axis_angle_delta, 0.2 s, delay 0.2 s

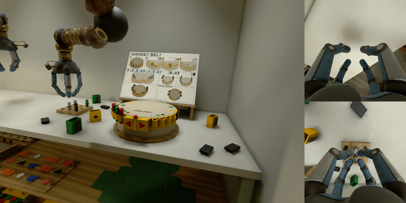R 584 45 112, -1 -1 -100, 71 70 -1, 24, tips 0 -22 179, 22 0 179, 0 22 179, -21 0 178. L 640 520 215, 0 0 -100, 0 -100 0, 50, tips 0 35 179, 34 0 178, 0 -35 179, -35 0 179. Base. Camera -138 -578 303, 95 21 -25, 23 -97 4

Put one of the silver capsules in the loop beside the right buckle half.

right position: 0.0 0.1 -1.7; rotation: 0.63 0.08 -0.77 0.7; gripper: 2.4; thumb: 0.0 0.1 -0.1; index: 0.0 0.0 0.0; middle: 0.0 0.0 0.0; ring: 0.1 0.0 0.0
left position: 0.0 0.0 0.0; gripper: 5.0; thumb: 0.0 0.0 0.0; index: 0.0 0.0 0.0; middle: 0.0 0.0 0.0; ring: 0.0 0.0 0.0
base: 0.0 0.0 0.0
